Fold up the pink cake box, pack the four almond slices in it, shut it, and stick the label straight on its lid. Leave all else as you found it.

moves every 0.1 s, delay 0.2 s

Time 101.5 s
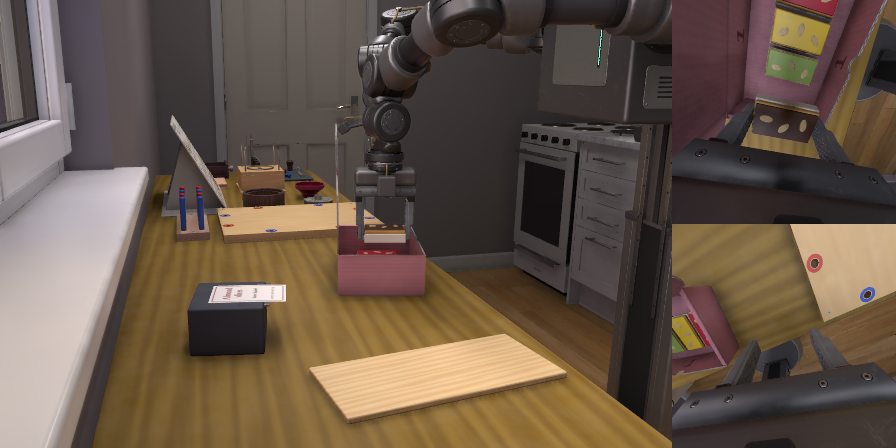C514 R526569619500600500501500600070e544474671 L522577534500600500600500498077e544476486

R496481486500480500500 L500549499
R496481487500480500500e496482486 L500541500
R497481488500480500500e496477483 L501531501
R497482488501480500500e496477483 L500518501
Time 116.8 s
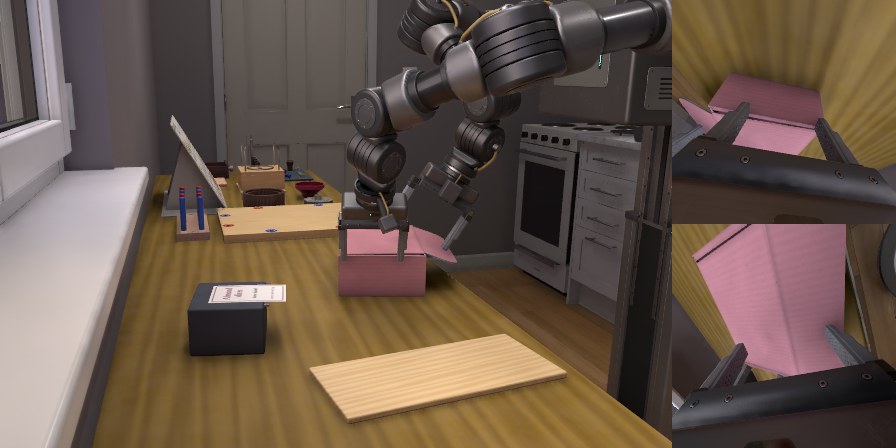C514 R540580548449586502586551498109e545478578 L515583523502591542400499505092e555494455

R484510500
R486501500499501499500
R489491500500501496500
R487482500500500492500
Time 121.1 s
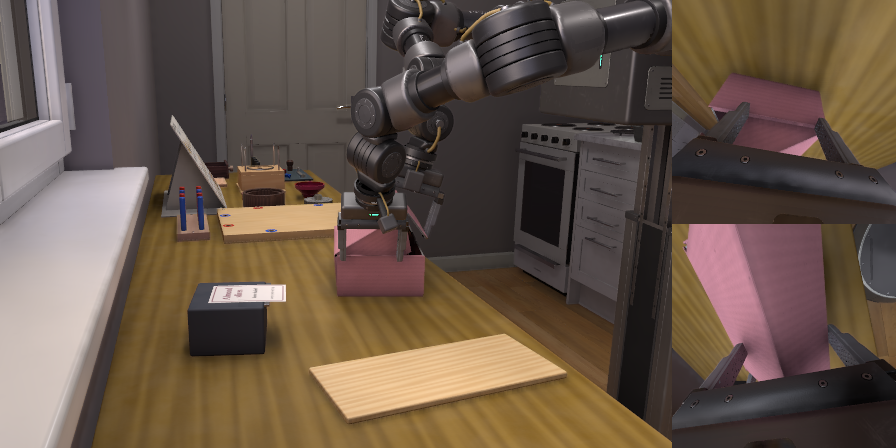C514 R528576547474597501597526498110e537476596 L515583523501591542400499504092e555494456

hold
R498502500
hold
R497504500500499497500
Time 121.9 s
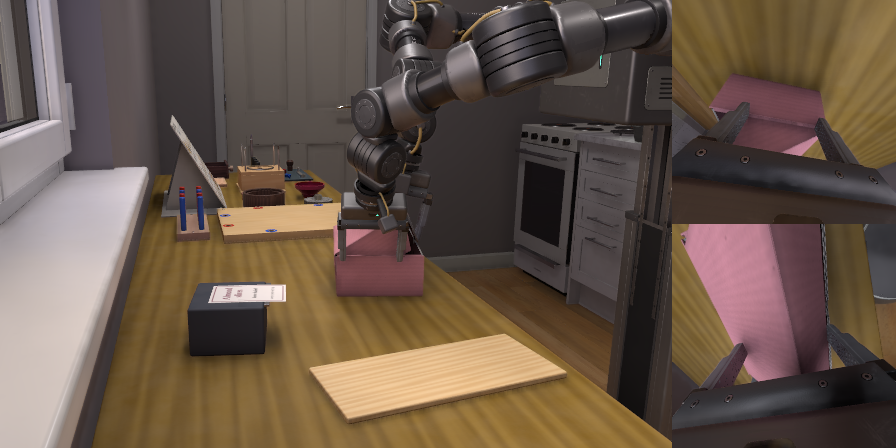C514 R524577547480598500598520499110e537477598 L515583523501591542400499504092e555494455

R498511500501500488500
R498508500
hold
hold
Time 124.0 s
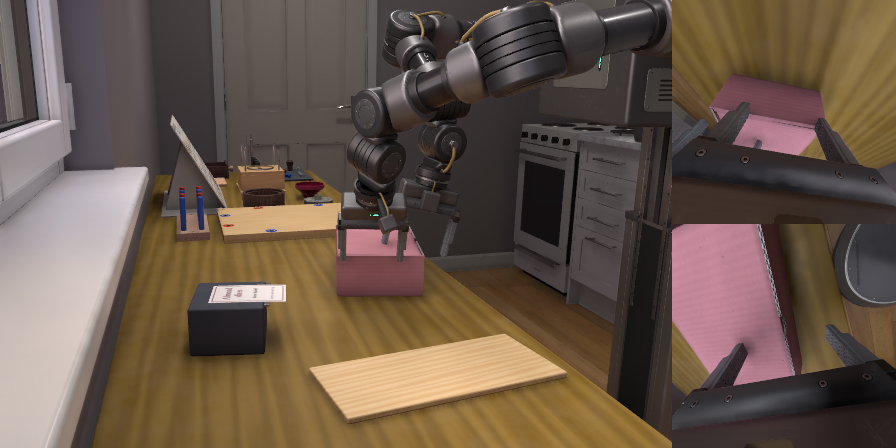C514 R538586547478598500598522500110e538484595 L515583523501591542400499504092e555494455

R497457502501498500500e499463505 L501486492498500500500
R491470509503488498500e497470513 L494474486497499504500
R484486519505477497500 L486467480495497509460
R478496526506469496500 L481470473493496514460
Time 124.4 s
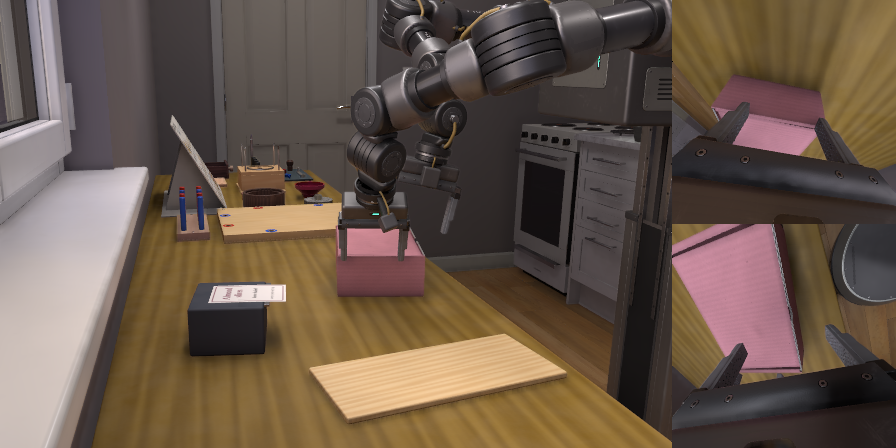C514 R537572547479598500598521501109e537473596 L515582522501591541400500504092e555493454

R476499528506466495460 L480477468492495518460
R476500528505466495460 L482486462491495519462
R476500527505466495460 L484491458491495520500e521492470
R477499526504466496460 L486496456492495520500e521497473
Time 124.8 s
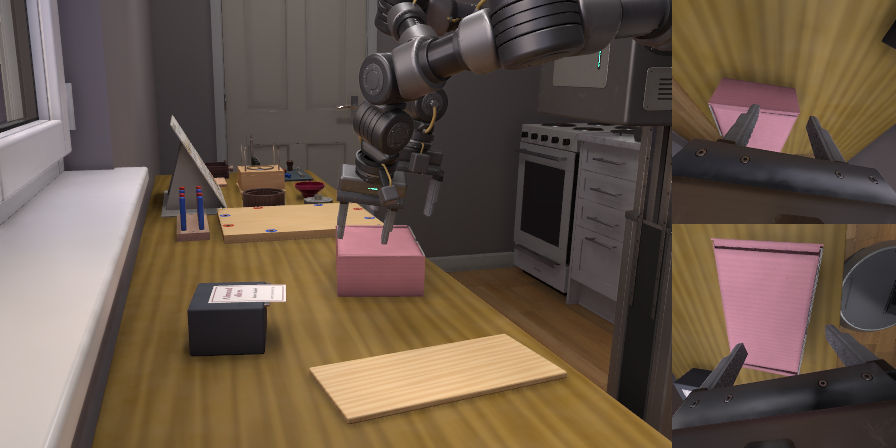C514 R532568554483598500594517530109e535467606 L510572515488593536401487501066e558485446

R476499527504465496460 L487498455492495521500
R476499527503466496465e499489519 L486500456492494521500
R477499527503466496500 L484502458493494520500
R476499527503466496500 L480507461493495520500
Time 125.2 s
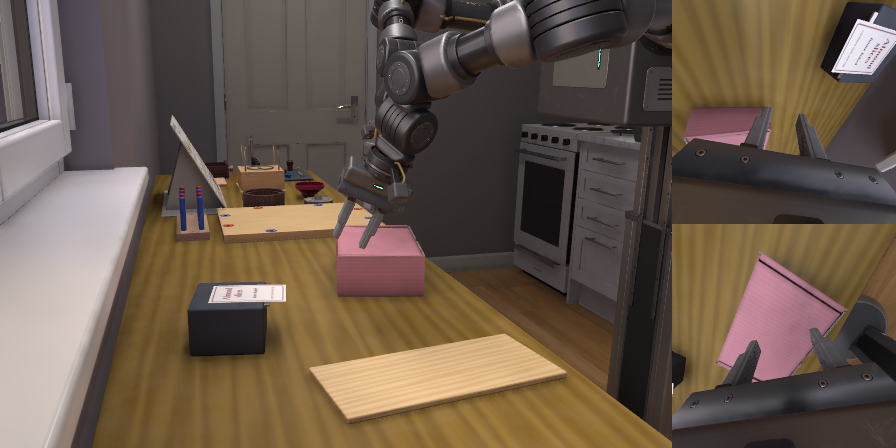C514 R522568566490599500569507572069e534464616 L503568497459588523409459497036e566483436

R476499527502465496500e499499519 L475512465493495520500
R476499526501465495500e498506522 L470517474493495519500
R478500526501468495500e498509521 L469519484495496515500
R485500518501478497500e499505512 L477514494497498510500
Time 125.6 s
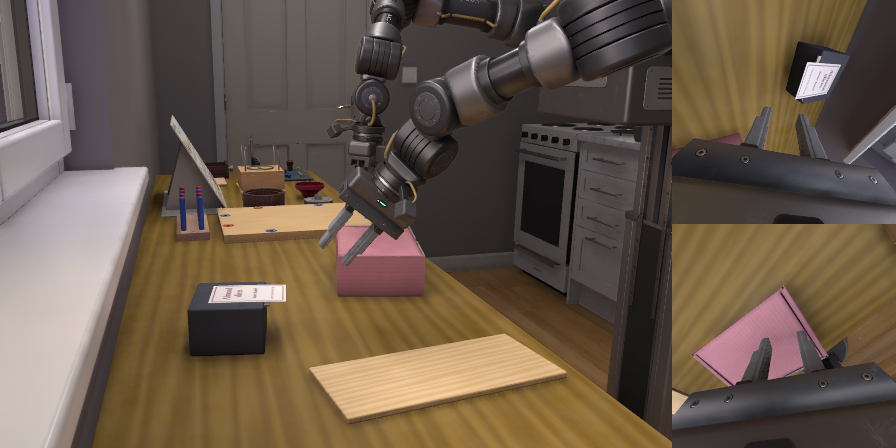C514 R513568576495600500532501595036e534461622 L495570483436576513423436496036e574489428

R493500509e499504505 L488508499
Re500500501
hold
R501500499 L500500501500500500500
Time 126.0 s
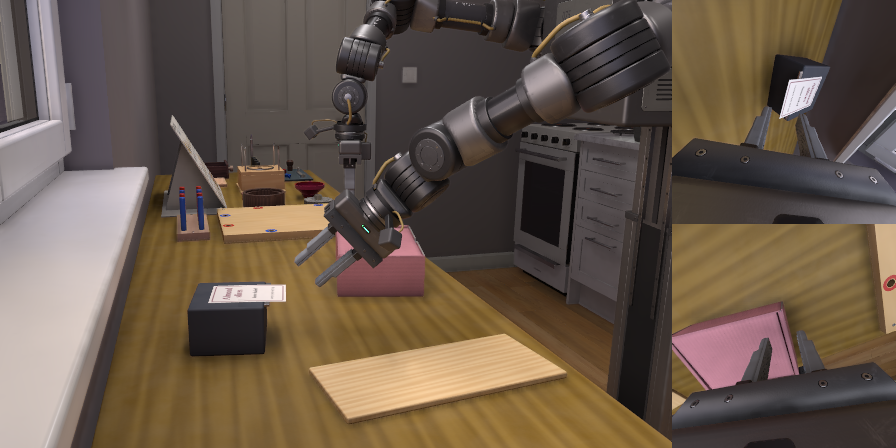C514 R507568583500600500502500600036e534463627 L486576479426567507433426496036e574497430

L499499501
hold
hold
hold
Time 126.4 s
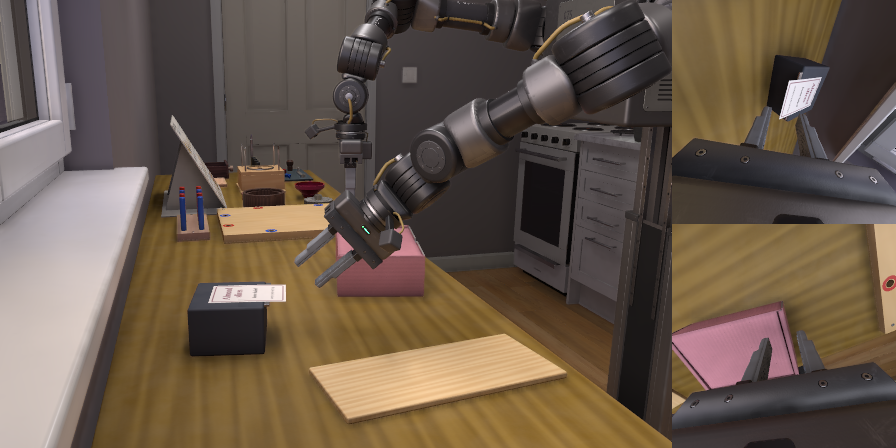C514 R508567583500600500502500600036e534463627 L486576479425566507433426496036e574497430

R502499500
R502500500
hold
hold
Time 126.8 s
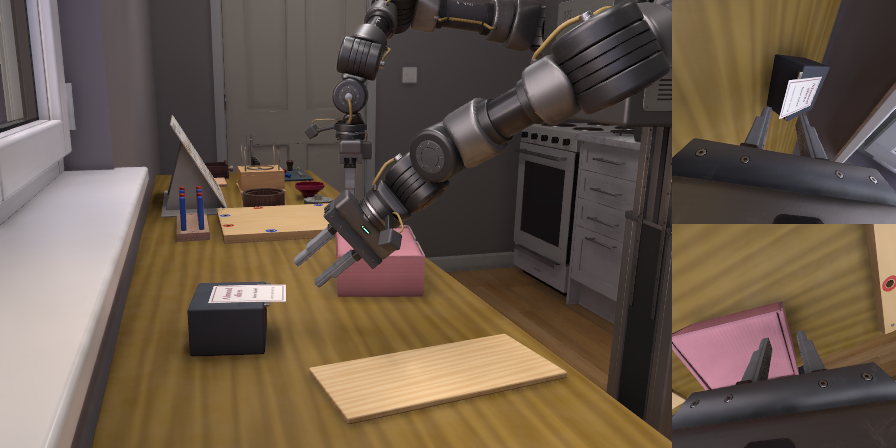C514 R508568583500600500502500600036e534463627 L486576479426566507433426496036e574497430

hold
L488510499
L476520498
R500500500 L469521498
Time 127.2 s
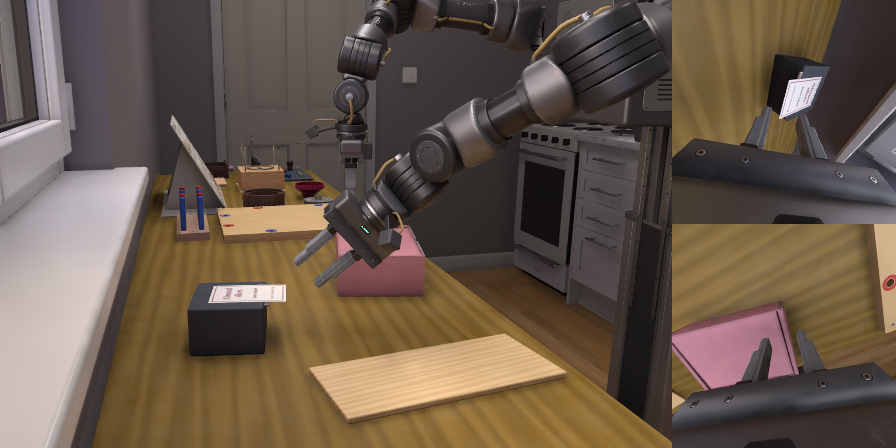C514 R508568583500600500502500600036e534463627 L486576479426566507433426496036e574497430

L472514498
L479504499
L487500499500500500464e491499510
L493495499
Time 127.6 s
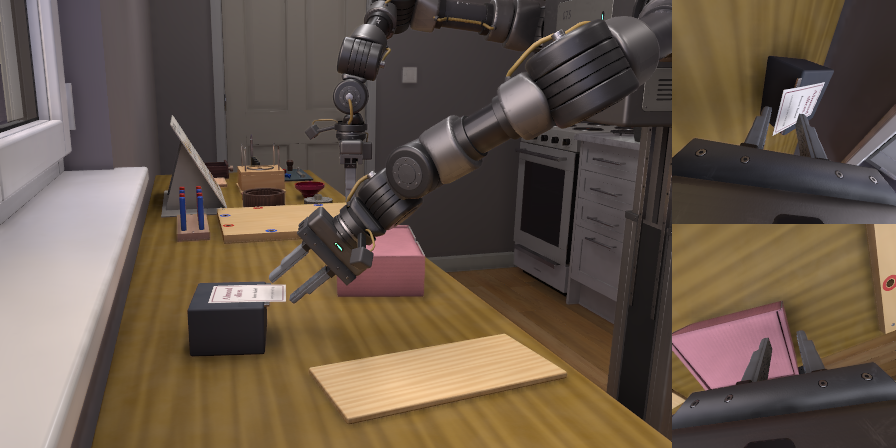C514 R508568583500600500502500600036e534463627 L475582478426567507433426496036e569501437

L495492498
hold
L494493499
L496493500
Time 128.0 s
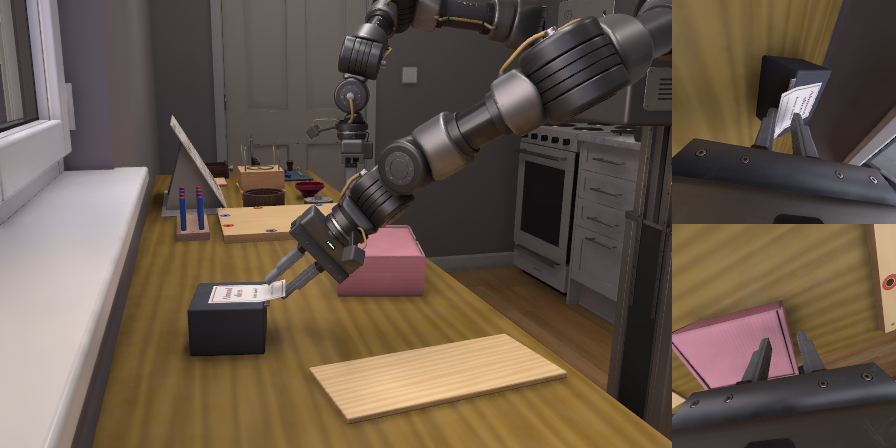C514 R509567583499600500502500600036e534463627 L474581478426567507433426496013e567500439

L496484500
L495470500
L496460501
L501450507500500498500e498467494
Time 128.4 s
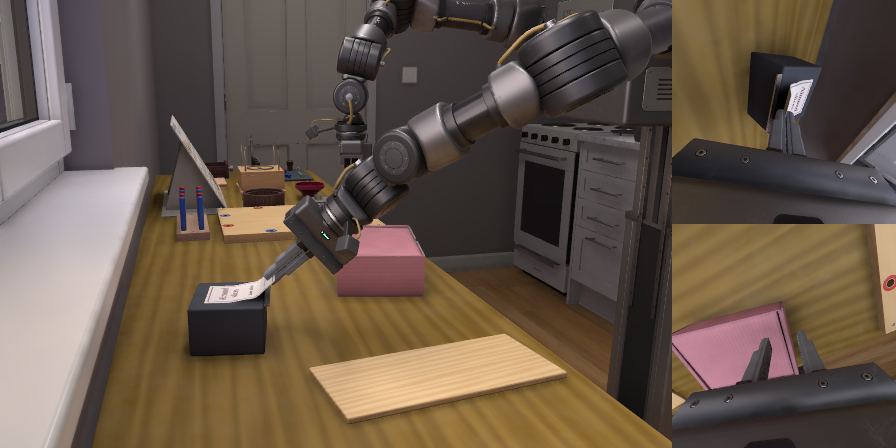C514 R508568583500600500502500600036e534463627 L471576478426567507433426496000e567498438

L507446515500501496500
L518457529500501495500
L528473542500502495500
L535488552500502494500
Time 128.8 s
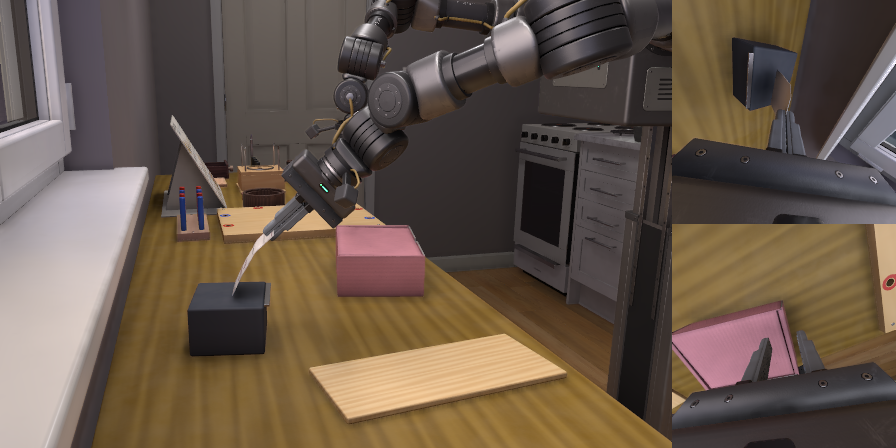C514 R508567583500600500502500600036e534463627 L472558481427568507431427497000e566488436

L536494555500502494500e484490521
L537498556500501494500e479491525
L537498556500501495500e478490531
L536499556500502495500
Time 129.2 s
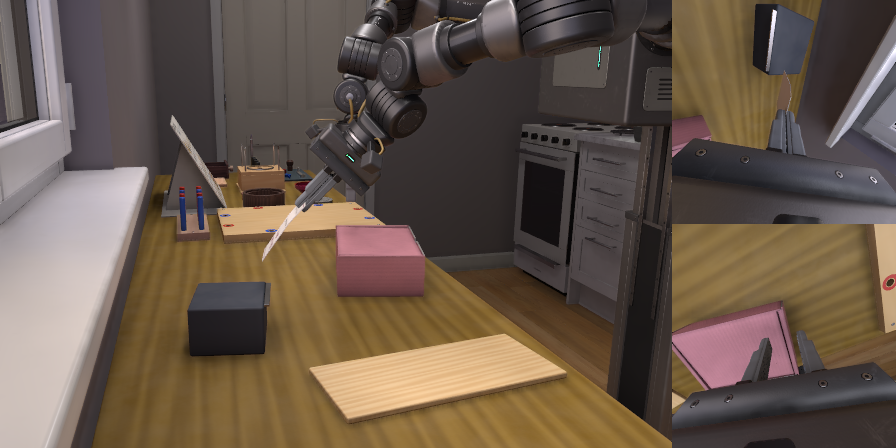C514 R508568583500600500502500600036e534463627 L485553499432573509426432498000e563482440

L534500557500502495500
L532501559500502494500
L531502559500502495500
L530504559500501496500e477496558
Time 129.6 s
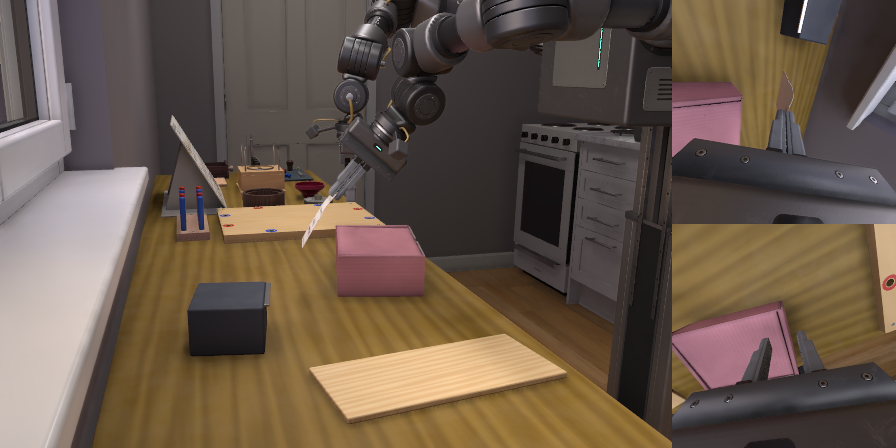C514 R508568583500600500502500600036e534463627 L499553520437577510423437500000e555479452

L529504559500501497500e479495561
L528504558e483483569
L527504554e488475571
L519503537e494475553
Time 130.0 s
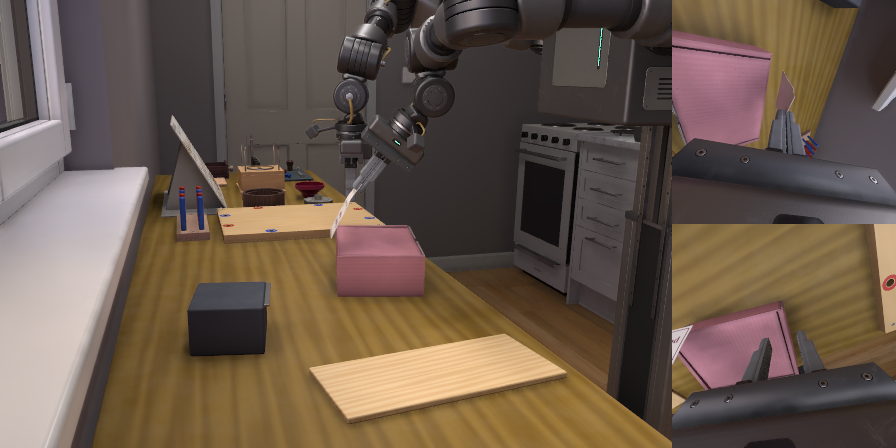C514 R508568583500600500502500600036e534463627 L510554541441580511420441501000e547478473

L510501518e498487527
hold
hold
L499500498
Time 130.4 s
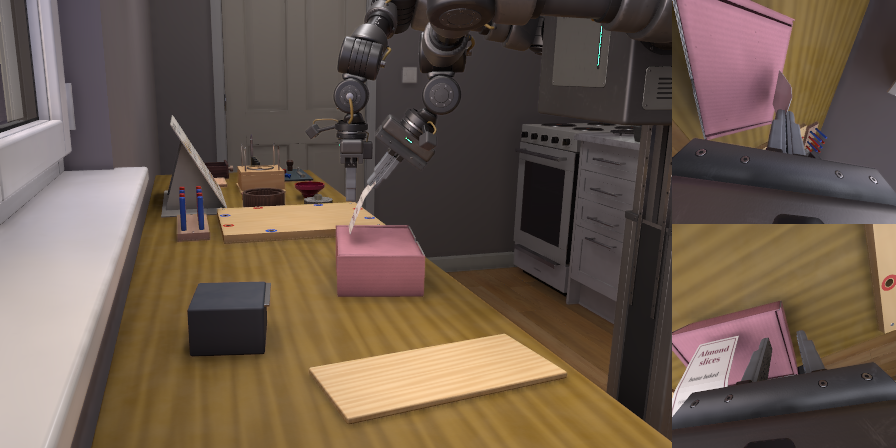C514 R508567583500600500502500600036e534463627 L517555554441580511419441502000e544471493

hold
hold
hold
L500510499
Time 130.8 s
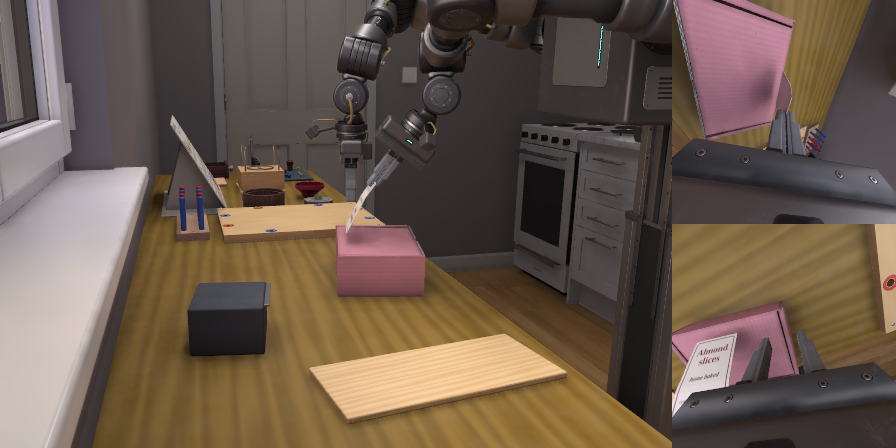C514 R508568583500600500502500600036e534463627 L517555553441580511419441501000e544471493

L500520499
L507524499
R500500498 L516519500
R502501485 L522517501
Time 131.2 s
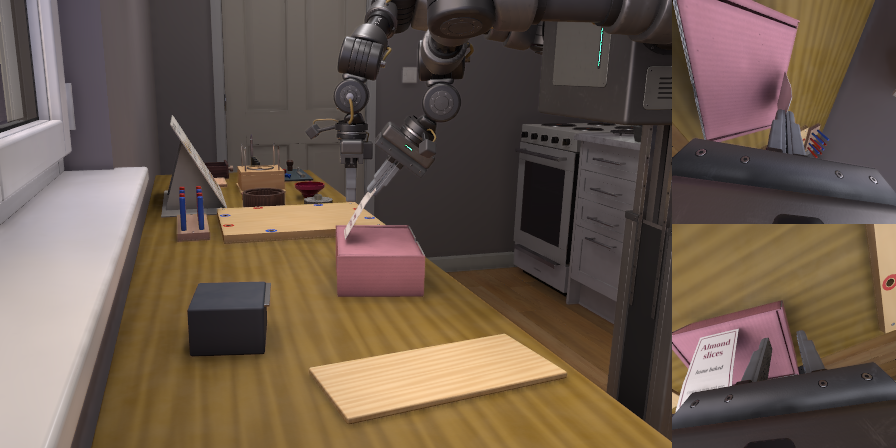C514 R508568583500600500502500600036e534463627 L517558553442580511419441501000e544473493

R503502470 L522518501
R504504459 L518520500
R503506456 L514523498
R504510457 L510523499
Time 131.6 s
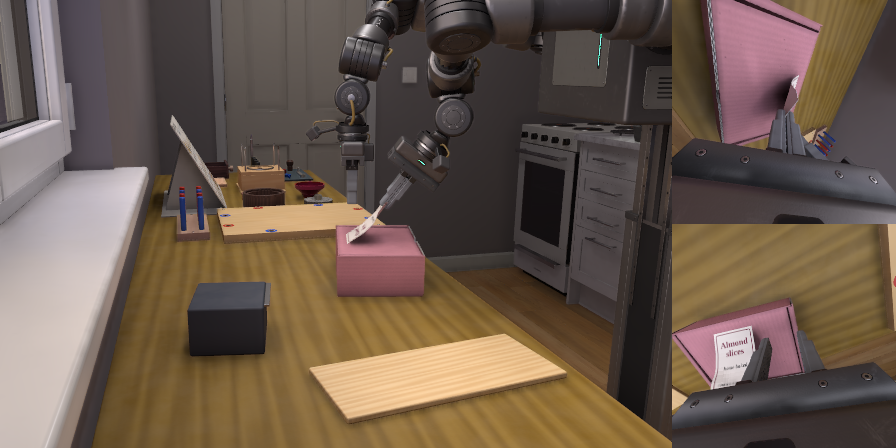C514 R509568576500600500502500600036e533464623 L524566554441580511419441501000e544479496

R505514460 L508520501
R506520464 L505515501
R506524468 L504511501e500507502
R504525479 L502506500
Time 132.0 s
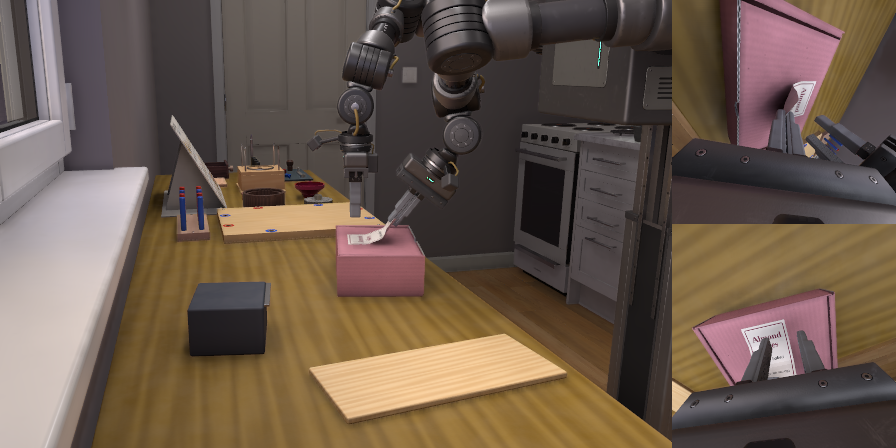C514 R510572561500600500502500600036e534469609 L528574553441580511419441501000e544486497

R502524491e502526491 L501503500
R500518500
R500513501 L500500501500500499516
hold
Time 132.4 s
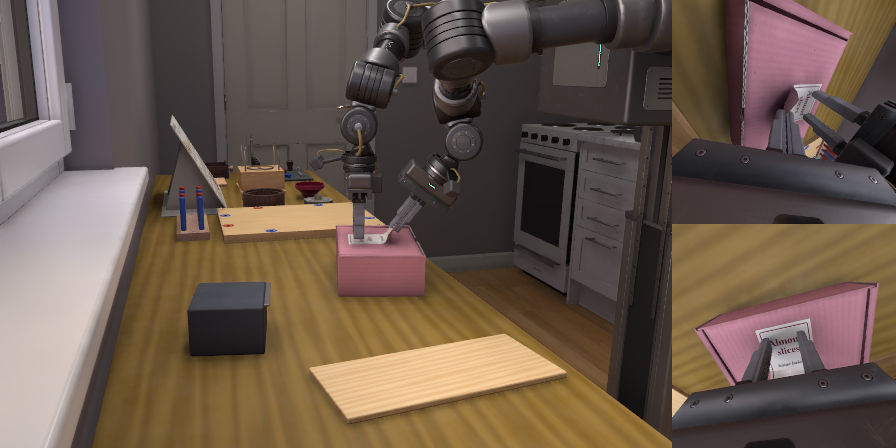C514 R511581553500600501502499600036e536478599 L528577553441580511419441501000e545488498

hold
hold
L501500500
L512494501500500497500e499490508
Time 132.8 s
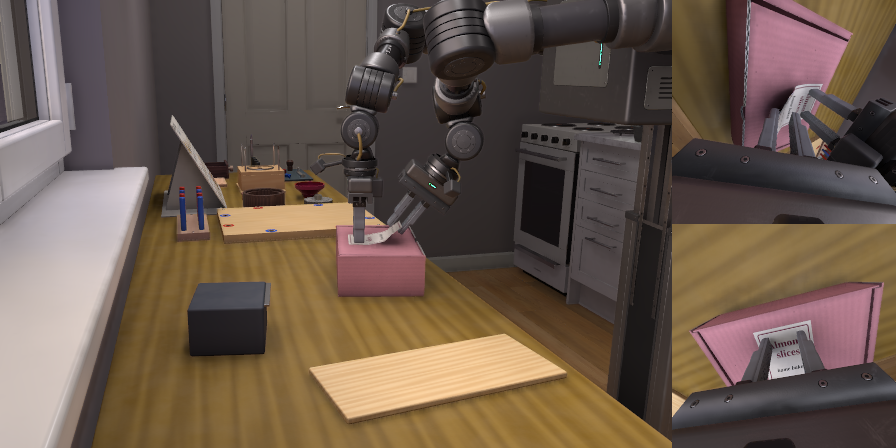C514 R511582553499600500502500600036e536480600 L529576553442581511419441501016e545488497

R501504500 L524488499500500495500e497477515
R505496501 L530484490499500493500e497465514
R511489501 L529484479499499493500e499460507
R521492500 L525484470498499492500e500463492
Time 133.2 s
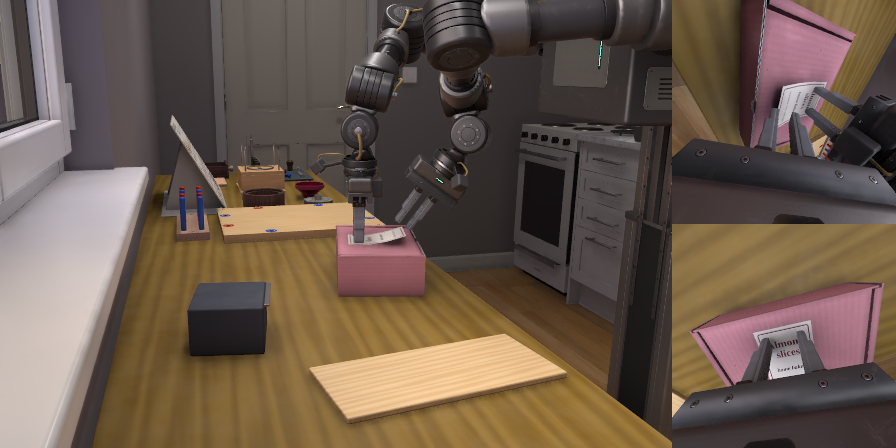C514 R511582553499600500502500600036e536480600 L534574553445583512417444501016e544485500

R529501500 L520484465498499492540
R524510500500499500500 L512485461497499492540
R511510500 L505487459498499493540
R501508499 L498490459498499493527
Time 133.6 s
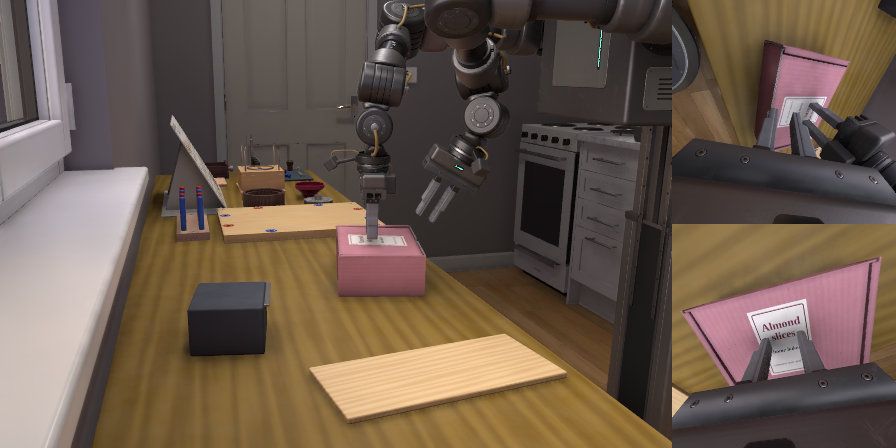C514 R519581554499600500502500600036e535478602 L543568542453588509412453502026e544472499

R500504500 L495492459498499493500
R505496500 L493492459498499493500
R511488500 L492491459498499493500e516488449
R521490500 L492491459498499493500e518486453
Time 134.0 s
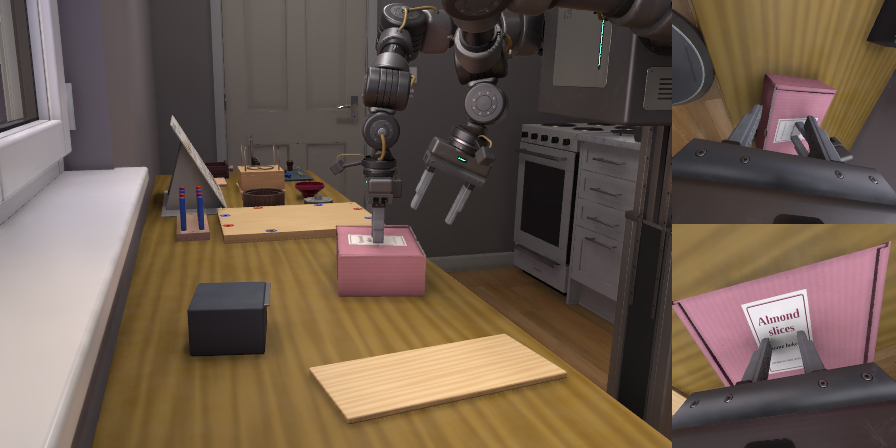C514 R520583553499600500502500600036e535480603 L542564527461592506408461502060e546467479

R528500500 L493490459498499493500
R524510501 L494491460498499493500
R512511500 L493491462498499493500
R502509500 L495495474
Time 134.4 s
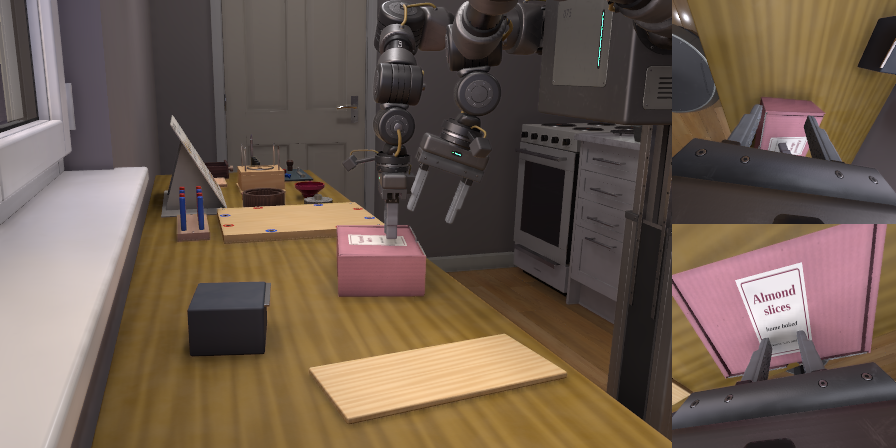C514 R528581553499600500502500600036e535478604 L539561512469595503405469502060e552463461

R499503500 L497498488
R499483503
R499462508500500499524
R498449522
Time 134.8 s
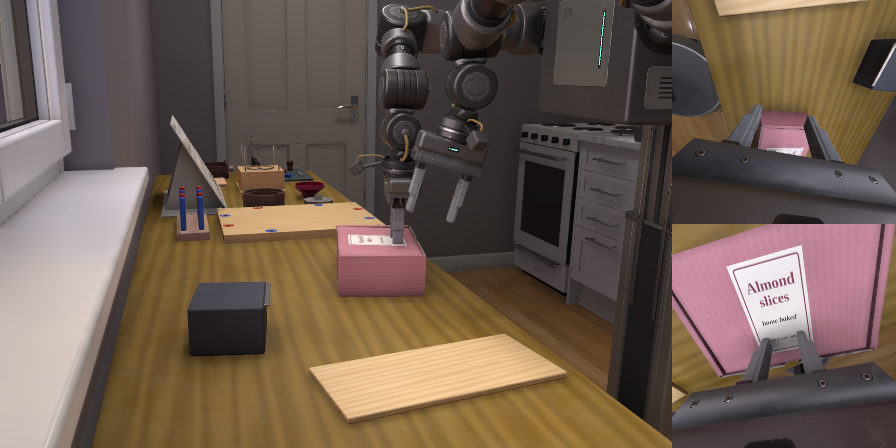C514 R530583553499600500502500600036e535480604 L537559503474597501403474502060e558461450

R498455537e495462541
R497465551e496467552 L501499500
R496474557e499473554
R496478560
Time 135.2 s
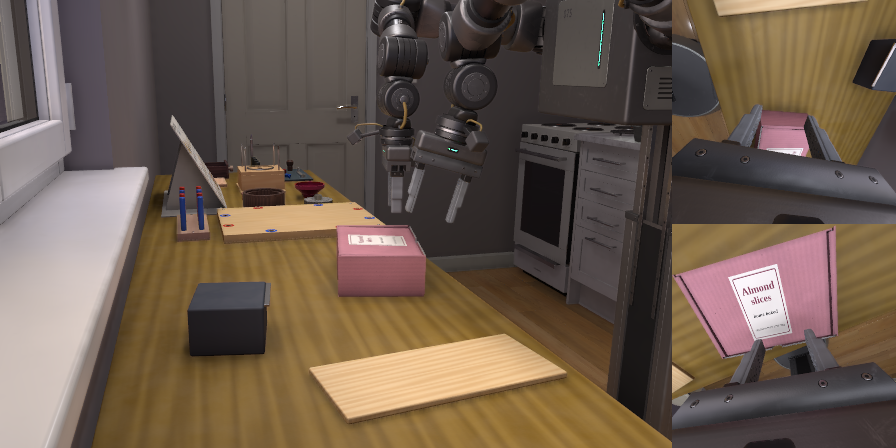C514 R529566562499600500502500600060e534468613 L537559503474597501403474502060e557461450

R496481557
R498487539
R500494518
hold
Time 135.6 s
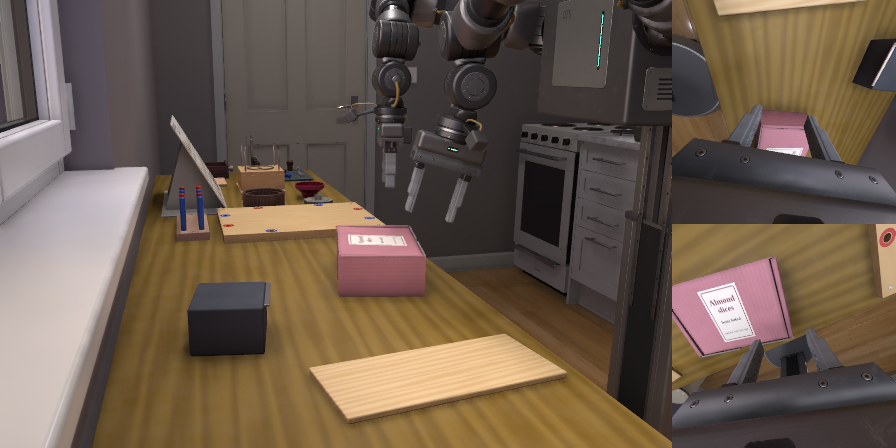C514 R528558584500600500502500600060e535459634 L537559503474597501403474502060e558461450

hold
hold
hold
hold
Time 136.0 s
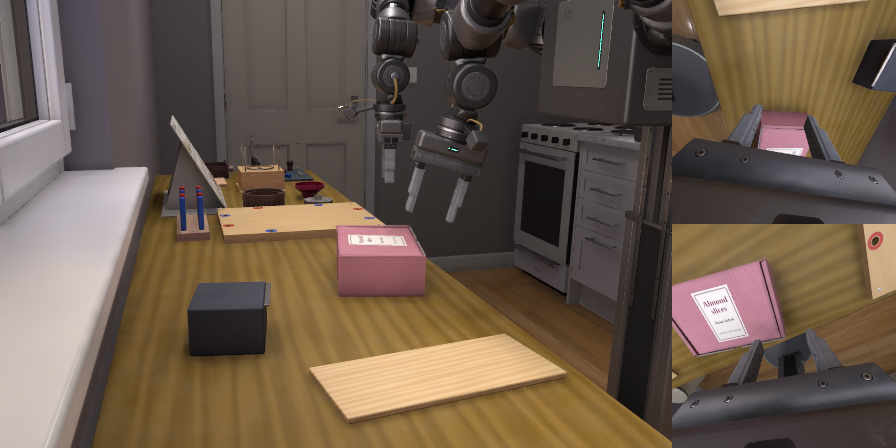C514 R528558585500600500501500600060e535458639 L537559503474597501403474502060e558461450

R500500502
hold
hold
hold
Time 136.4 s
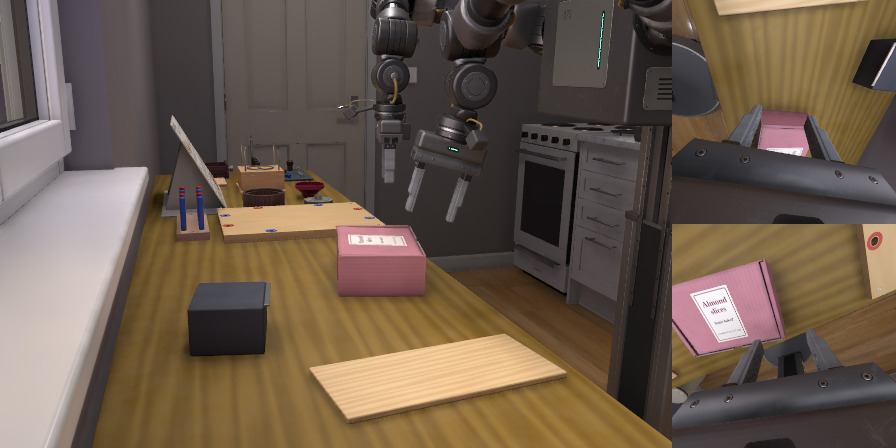C514 R528558586500600500502500600060e535458639 L537559503474597501403474502060e558461450

hold
hold
hold
hold
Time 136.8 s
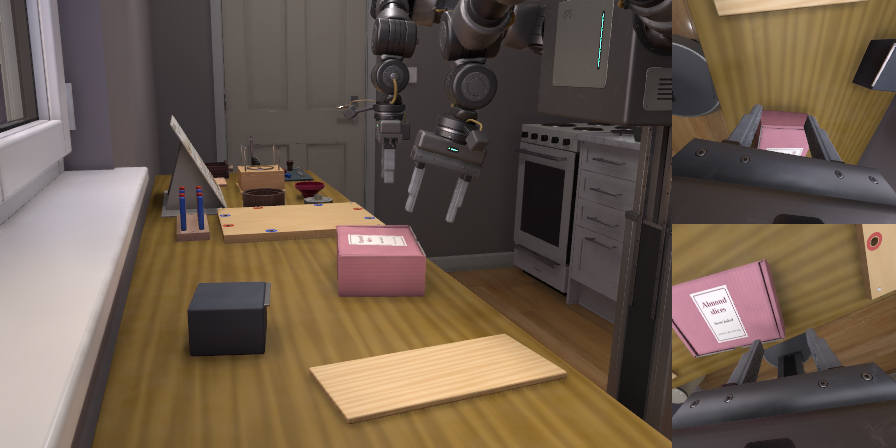C514 R528558586500600500501500600060e535458639 L537559503474597501403474502060e558461450

hold
hold
hold
hold
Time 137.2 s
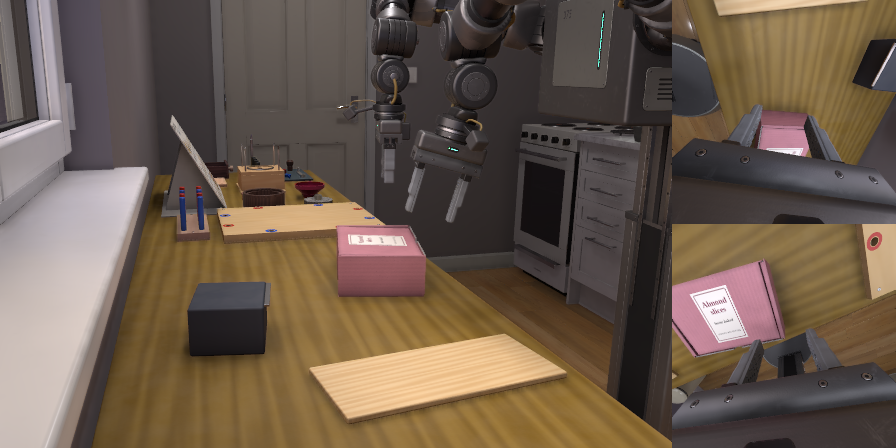C514 R528558586500600500501500600060e535458639 L537559503474597501403474502060e558461450

done
